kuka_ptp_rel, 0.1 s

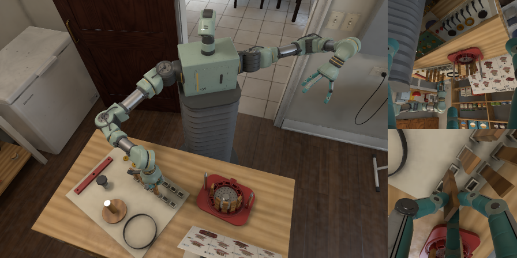R joints 75 58 -74 100 -136 116 43, 485 -359 157, 0 0 -100, -74 67 0, 11, tips 0 -14 146, 12 8 147, -10 7 147. L joints 111 107 -78 109 -99 129 22, 257 466 363, 22 -54 -82, 65 71 -29, 142, tips 0 82 147, 71 -41 147, -71 -41 147. Torso joints 493. Base. Camera 1009 -220 1279, -58 7 -81, 18 98 -4

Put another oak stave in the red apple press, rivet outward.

R: PTP_REL {A1 3.79, A2 -3.52, A3 -2.82, A4 -2.89, A5 0.83, A6 0.82, A7 -10.19}
R: GRIP(0.0)
R: SET_index({index_x -1.1, index_y 0.1, index_z 0.0})
R: SET_middle({middle_x 1.0, middle_y -1.0, middle_z -1.0})
